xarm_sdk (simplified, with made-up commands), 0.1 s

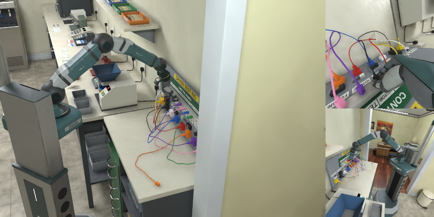R 617 -372 1063, 6 -72 -69, 46 63 -62, 5, tips 18 34 124, 15 63 126, 7 45 63. Base. Camera -946 -1194 2007, 75 44 -50, 50 -86 0
arm.set_servo_cartesian([616.6, -371.8, 1062.7, -138.0, 21.9, 162.5])
arm.set_gripper_position(42)
arm.move_thumb(18.5, 34.5, 123.6)
arm.move_index(15.1, 63.4, 126.2)
arm.move_middle(6.6, 45.0, 63.0)
base.move(0.0, 0.0, 0.0)

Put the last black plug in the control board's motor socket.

arm.set_servo_cartesian([616.7, -371.5, 1063.0, -138.0, 21.9, 162.5])
arm.set_gripper_position(116)
arm.move_thumb(16.5, 27.5, 123.6)
arm.move_index(15.1, 67.4, 125.2)
arm.move_middle(6.6, 44.0, 67.0)
base.move(-0.1, 0.0, 0.0)
